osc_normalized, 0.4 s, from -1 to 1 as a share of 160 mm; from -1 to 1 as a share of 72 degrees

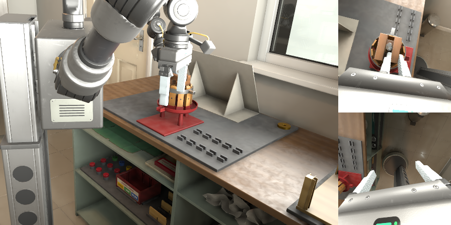R 300 -320 328, 0 0 -100, -57 -82 0, 110. L 440 219 226, 30 -49 -82, -85 -52 0, 19. Base. Camera 89 -1088 598, 24 89 -38, 97 -23 8

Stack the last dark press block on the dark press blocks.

[0.000, 0.000, 0.000, 0.000, 0.000, 0.000, -1.00, 0.000, -0.001, -0.003, 0.006, -0.003, 0.001, 0.38, 0.000, 0.000, 0.000]
